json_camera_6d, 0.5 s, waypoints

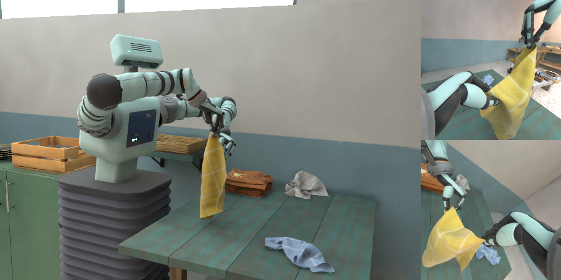R 14 -22 1285, 5 98 19, 96 -9 25, 0, tips 10 37 105, 18 39 105, 4 36 104. L 35 59 1420, -42 74 -52, -82 -7 57, 0, tips 12 -37 104, 18 -41 105, 3 -38 104. Base. Camera 1324, 3 -99 -16
{"right": {"position": [0.014, -0.022, 1.285], "rotation": [-0.258, -0.167, 0.952, 0.965, -0.092, 0.246], "gripper": 0.000, "thumb": [0.010, 0.037, 0.105], "index": [0.018, 0.039, 0.105], "middle": [0.004, 0.036, 0.104]}, "left": {"position": [0.035, 0.059, 1.420], "rotation": [-0.384, -0.668, -0.638, -0.821, -0.070, 0.567], "gripper": 0.000, "thumb": [0.012, -0.037, 0.104], "index": [0.018, -0.041, 0.105], "middle": [0.003, -0.038, 0.104]}, "base": [0.000, 0.000, 0.000]}

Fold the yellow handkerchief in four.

{"right": {"position": [-0.017, 0.005, 1.292], "rotation": [-0.150, -0.162, 0.975, 0.987, 0.035, 0.158], "gripper": 0.000, "thumb": [0.019, 0.076, 0.080], "index": [0.013, 0.014, 0.088], "middle": [0.005, 0.025, 0.097]}, "left": {"position": [0.036, 0.030, 1.447], "rotation": [-0.461, -0.479, -0.747, -0.825, -0.079, 0.560], "gripper": 0.001, "thumb": [0.018, -0.074, 0.079], "index": [0.014, -0.014, 0.089], "middle": [0.005, -0.026, 0.096]}, "base": [0.000, 0.000, 0.000]}
